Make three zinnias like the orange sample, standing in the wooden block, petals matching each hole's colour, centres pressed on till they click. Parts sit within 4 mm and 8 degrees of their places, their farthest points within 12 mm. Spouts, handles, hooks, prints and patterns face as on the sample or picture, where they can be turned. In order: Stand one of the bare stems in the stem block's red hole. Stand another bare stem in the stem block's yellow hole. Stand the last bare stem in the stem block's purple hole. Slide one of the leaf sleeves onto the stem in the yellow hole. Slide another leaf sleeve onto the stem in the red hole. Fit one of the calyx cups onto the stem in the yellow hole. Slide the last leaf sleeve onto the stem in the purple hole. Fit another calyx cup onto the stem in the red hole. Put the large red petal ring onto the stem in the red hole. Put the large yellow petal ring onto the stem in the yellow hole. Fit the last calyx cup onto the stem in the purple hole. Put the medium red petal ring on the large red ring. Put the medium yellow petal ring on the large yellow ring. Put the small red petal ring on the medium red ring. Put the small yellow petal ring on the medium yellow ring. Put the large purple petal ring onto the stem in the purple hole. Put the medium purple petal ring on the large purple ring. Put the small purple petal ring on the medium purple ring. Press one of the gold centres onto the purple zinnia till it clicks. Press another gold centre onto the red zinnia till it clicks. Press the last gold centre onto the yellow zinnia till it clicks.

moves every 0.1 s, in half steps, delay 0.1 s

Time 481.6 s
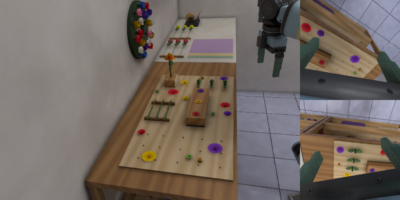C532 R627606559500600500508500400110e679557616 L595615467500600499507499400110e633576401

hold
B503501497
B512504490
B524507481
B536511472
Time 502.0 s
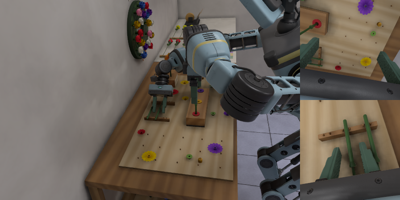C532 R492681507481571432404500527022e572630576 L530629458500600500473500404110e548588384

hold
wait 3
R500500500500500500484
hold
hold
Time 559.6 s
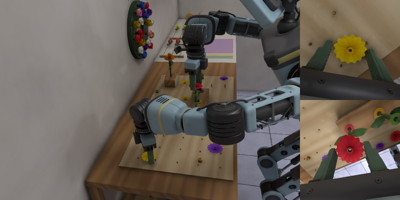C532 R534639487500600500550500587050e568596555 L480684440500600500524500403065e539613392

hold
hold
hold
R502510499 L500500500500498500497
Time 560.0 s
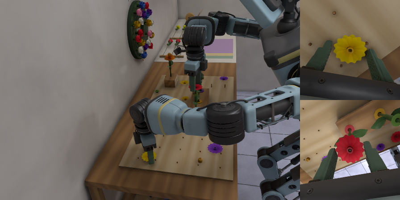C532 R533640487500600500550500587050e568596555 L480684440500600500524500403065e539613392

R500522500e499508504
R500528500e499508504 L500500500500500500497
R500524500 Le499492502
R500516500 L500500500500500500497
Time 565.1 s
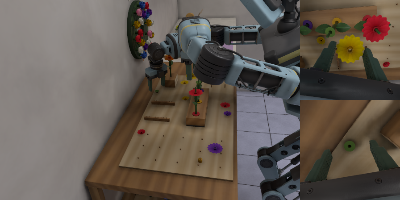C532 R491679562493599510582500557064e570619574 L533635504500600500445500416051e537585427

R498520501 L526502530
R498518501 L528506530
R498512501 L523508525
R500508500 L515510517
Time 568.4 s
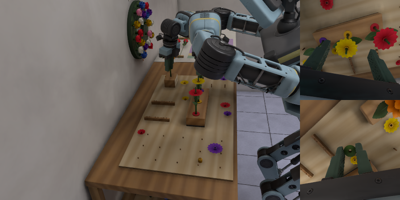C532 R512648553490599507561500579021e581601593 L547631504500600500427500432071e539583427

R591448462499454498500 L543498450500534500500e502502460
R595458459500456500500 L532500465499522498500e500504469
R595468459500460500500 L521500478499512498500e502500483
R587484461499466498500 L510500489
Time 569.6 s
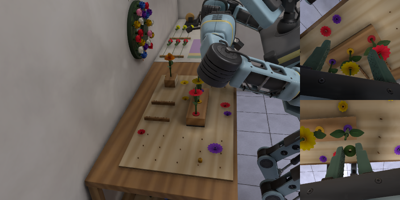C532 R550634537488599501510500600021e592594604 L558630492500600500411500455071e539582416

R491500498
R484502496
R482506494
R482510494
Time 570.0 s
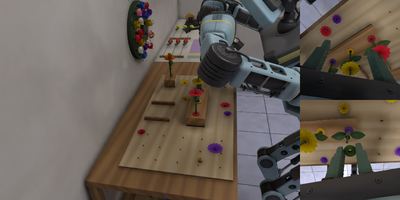C532 R548635536488599501510500600021e590594602 L558630492500600500411500455071e539582416

R489512497
R496514499
R499512498
R500510500
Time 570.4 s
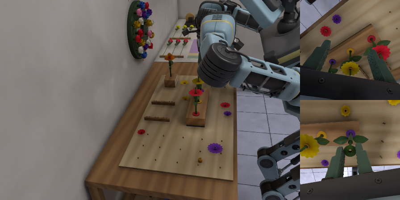C532 R546637535488599501510500600021e589595602 L558630492500600500411500455071e539582416

R500510500
R500510500
hold
hold
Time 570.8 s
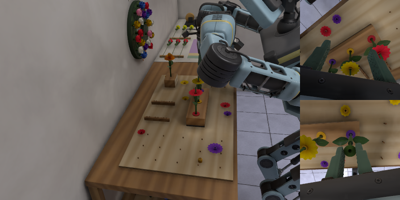C532 R546639535488599501510500600021e589597602 L558630492500600500411500455071e539582416

hold
R500516500
R500532500
R500538500
R500536500e502512506
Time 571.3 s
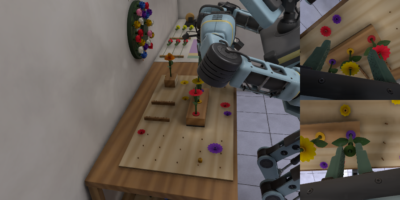C532 R546644535488599501510500600021e588600602 L558630492500600500411500455071e539582416

R500524500
R500510500
hold
hold
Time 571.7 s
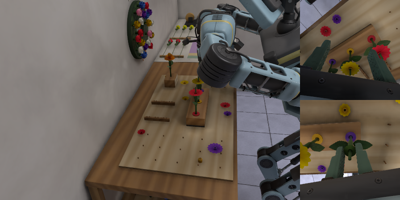C532 R546648535488599501510500600021e589600603 L558630492500600500411500455071e539582416

hold
R500500500500500500513 L500500500500500500493
hold
hold
hold
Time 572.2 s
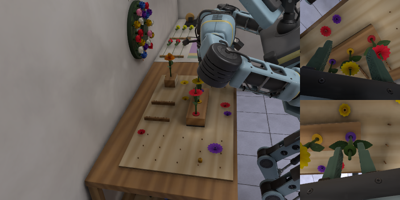C532 R546648535488599501510500600034e589600603 L558630492500600500411500455064e539582416

R500492500 L501506504
R500480500 L507520511
R500460500 L514542523500502500500
R501436502499500498500 L524566535
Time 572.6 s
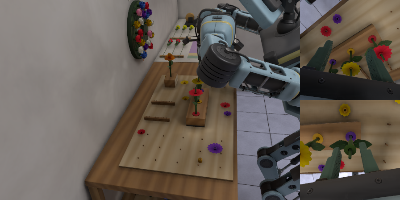C532 R546645535488599501510500600034e589598602 L559633493500600500411500455064e538584420

R498428509499500496500 L531588546498502501500e487528559
R493436522498500494500 L534602553500502500500e491534575
R489456544500500492500 L535606557500504500500e491544577
R483478569499500490500 L535608557e493554576
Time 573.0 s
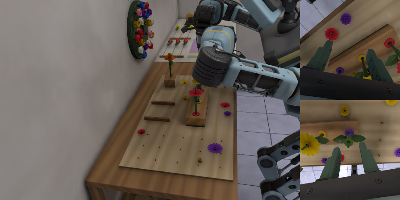C532 R545631539491600501510500600034e591593603 L565653504500600499410500457064e536592435

R479494578499500490500 L532602550502502499500e500550570
R480502575499500490500 L527588540e503546557
R484502558500500492500 L517568527500502500500
R487502538e510496508 L507546513
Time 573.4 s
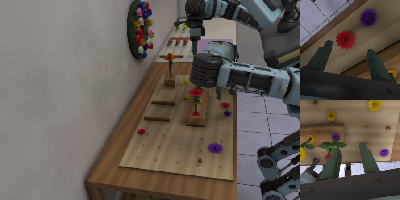C532 R541629555499600500510500600034e595595607 L572674514500600499409500458064e536603448

R493500522499500498500e510492506 L501526504
Re505496503
hold
hold
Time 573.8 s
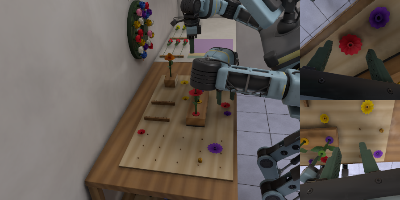C532 R540629559500600499510500600034e596594608 L573678515500600499409500459064e536605449

hold
L499506498501500502489
L499514498
L500520500
L500522500
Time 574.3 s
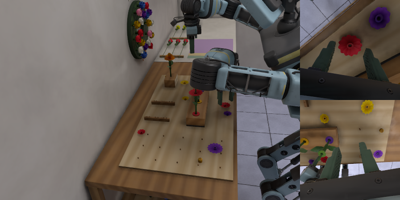C532 R540629559500600500510500600034e596594608 L573680514499600500409499459053e536606449

L500518500
L500512500
hold
hold
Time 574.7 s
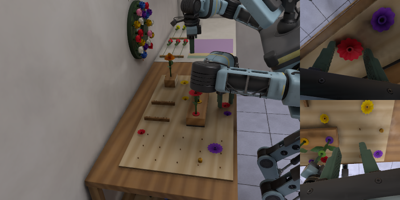C532 R540629559500600500510500600034e596594608 L573684514499600500409499459053e536608450

hold
L500500500502500499497
hold
L500500500500500500497
hold
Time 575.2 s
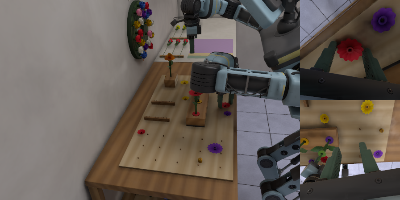C532 R540629559500600500510500600034e596594608 L573684514500600500409500459050e536608449

L498500501500500500497
hold
L500500500
L500500500500500500497
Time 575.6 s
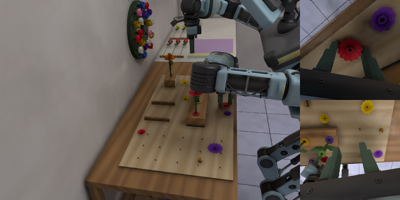C532 R540629559500600500510500600034e596594608 L572684514500600500409500459045e536608449

hold
L500500500500500500497
hold
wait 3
R496514507501504502529 L500486500
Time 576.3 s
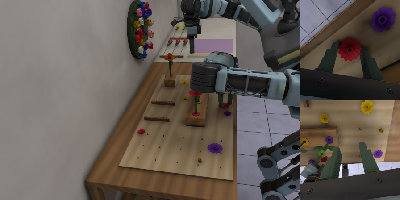C532 R540629559500600500510500600034e596594608 L572684514500600500409500459042e536608449

R491534515502510501500 L500468500500498500500
R488560526503522503500 L495442497500492500500
R482580536503534505500e513530519 L488418495500488500500
R481594544504542507500 L481400492499482498500
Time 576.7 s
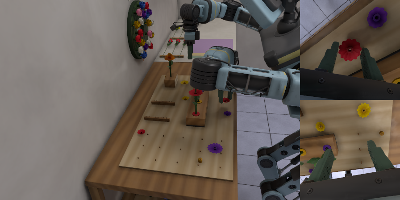C532 R537642564498600502526499597063e598599611 L571672514499600501411500454041e536601446

R479600547504548507500 L479390489499478498500e508434469
R479604547504552507500 L474386486500474500500
R481602544504550509500 L466390482498472501500
R483594538504540509500 L447406472498474501500
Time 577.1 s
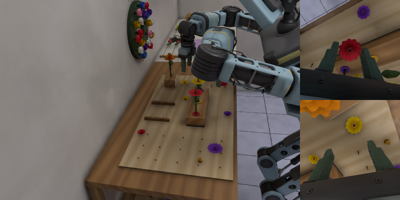C532 R533664574494600506560499580063e600609614 L565647511500600500421500438041e538588438

R485580531502530508500e501530502 L428424463500474500500
R490558517501518504500 L414448456500474500500
R496538507501508502500 L409468451500476500500
R501522502 L416488456500482500500
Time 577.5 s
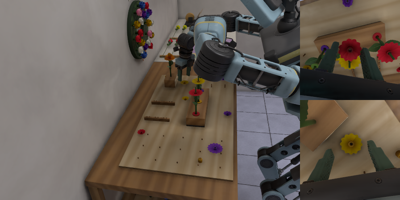C532 R530678579492599508571500570063e600615615 L547634502500600500435500424042e538584425

L429498465500486500500
L450502476498490501500
L469502483
L485502491
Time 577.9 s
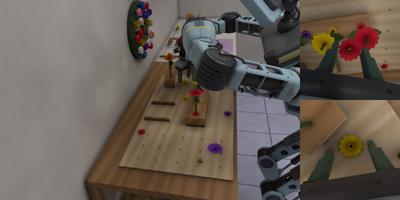C532 R530679579492599508571500570063e600615615 L536634496500600500441500419042e537587419

hold
hold
hold
R500506500500500500489 L500500494
R501514502 L498500484e505494480
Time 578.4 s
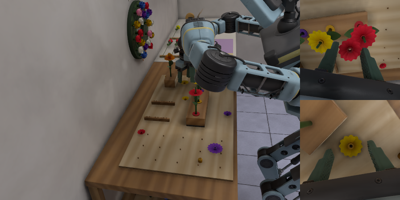C532 R530679579492599508571500570057e600615615 L535634495500600500441499419041e537587418

R501520502 L495500474
R500520500 L497502472
R500516500 L498506476
R500512500 L497510482
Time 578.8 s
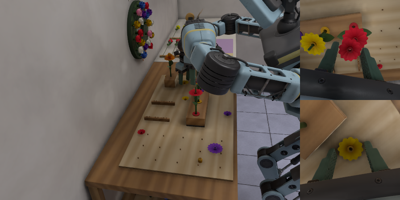C532 R530683579492599508571500570052e600618615 L534635489500600500441500419041e538587412

L499510488
L498512494
L498512499
L496510501
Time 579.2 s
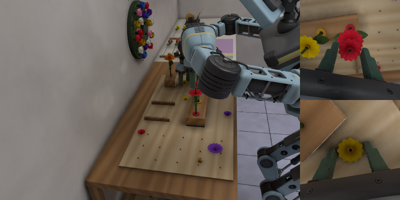C532 R530684579492599508571500570052e600618615 L534638488500600500441499419041e538589411

L498508501
L500508500
L502506499
hold
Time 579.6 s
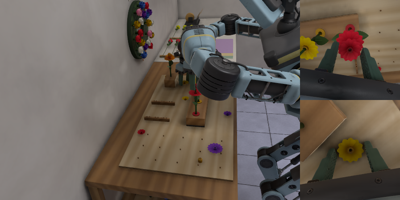C532 R530684579492599508571500570052e600618615 L534639488500600500441499419041e537589411

hold
hold
R500500500500500500497 L500516500
L500528500
L500524500
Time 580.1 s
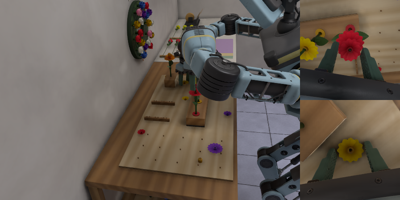C532 R531684579492599508571500570052e600618615 L534642488500600500441499420042e537591410

L498510501
R500500500500500500497 L500504500
hold
R500500500500500500497
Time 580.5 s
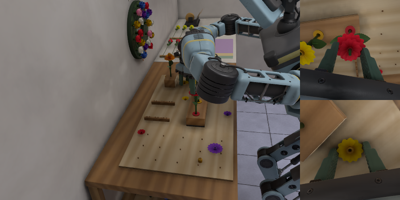C532 R530684579492599508571500570047e600618615 L534644488500600500441499419041e537592410

hold
R500500500500500500497
hold
R500500500500500500497
hold
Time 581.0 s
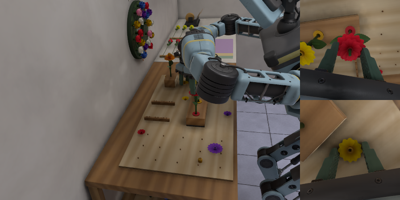C532 R530684579492599508571500570042e600618615 L534644488500600500441500419041e537592410

R500500500500500500497
hold
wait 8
R500484500 L500500500500500500517
R499464498 L500498500
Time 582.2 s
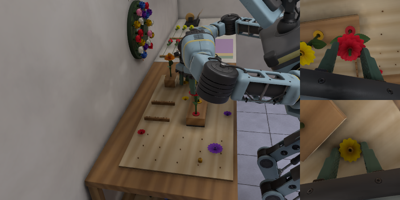C532 R531683579492599508571500570040e600617615 L534644488500600500441500419042e537592410

R502436491 L500484500
R505414480500498500500 L498468501
R511400462500490500500e494452493 L491452498500496500500
R512396443499480498500e486448485 L478442495500492500500
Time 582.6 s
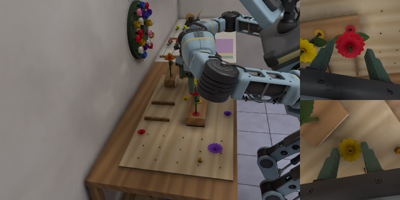C532 R531671577491599508571500570040e600613615 L534640488500600500441500419058e537590411

R515402430499472498500e480454480 L454448491500486500500
R517412423499468498500e479458474 L434464486500480500500e502492501
R518420417499464498500e476460471 L419498484500474500500e498506501
R519426412500460500500e472462466 L411528484500470500500e493516506
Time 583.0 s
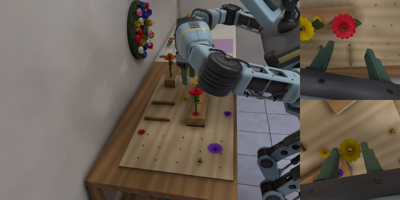C532 R535647560490599506553500585041e595600609 L522630486500600500452500412058e538587411

R521434408500460500500e469462459 L409552484500466500500
R524444403500460500500e468468457 L411566484501462502500
R523458397498462501500e464470447 L415576485501460502500
R524474394500466500500 L418580486500460500500
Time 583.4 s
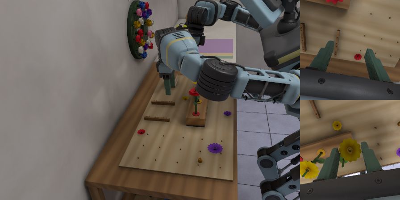C532 R539634542489599504528500596041e590594602 L505639483500600500473500404058e536592412

R523496405500472500500 L420582486500462500500
R517514421500480500500 L420584486499462502500
R511518447498488501500 L422586487499464502500
R506514469498492501500 L427584488501468502500
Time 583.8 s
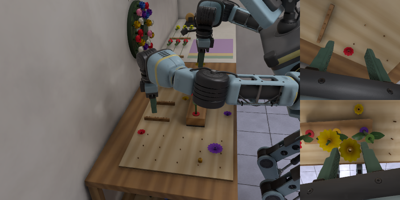C532 R544633520488599501506499600041e581592589 L485659479501600499506499400058e533604420

R503508487 L438576491501474502500
R501504496 L453568494501480502500
L472552497501488502500
L490534501
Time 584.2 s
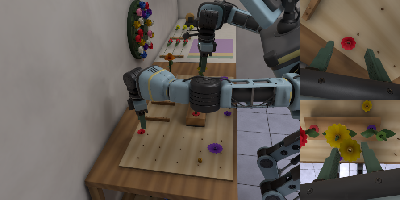C532 R545634517488599500504500600041e580592588 L473675477501600500524500403058e532613428

L498516501
hold
hold
hold
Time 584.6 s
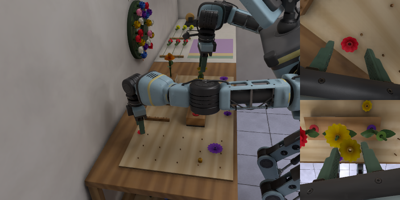C532 R545634517488599500504500600041e580592588 L472678477500600500524500403058e532615428

R494500493 L500508500500500500483
R488500487 L500516500
R482502480 L500522500
R480504478 L500522500
R483508482e490496478 L501518502
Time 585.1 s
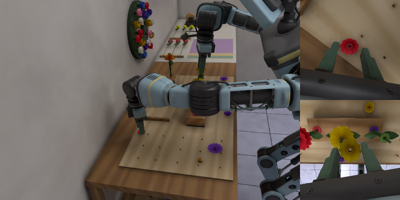C532 R542635514488599500504500600041e577593584 L472682477500600500525500403041e532617429

R488510487 L501512502
R494510491
R497512497
R499512498
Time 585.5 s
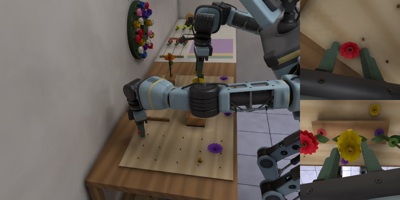C532 R540637511488599500504500600041e576593582 L472684477500600500525500403041e532618429

R501510498
R501510498
R500510500
hold
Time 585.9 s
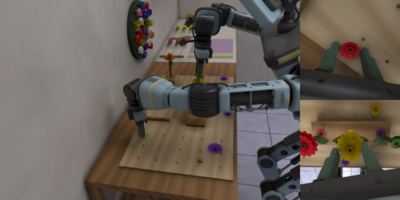C532 R540639511488599500504500600041e576594582 L472684477500600500524500403041e532618429

hold
hold
R500516500 L500500500500500500497
R500530500
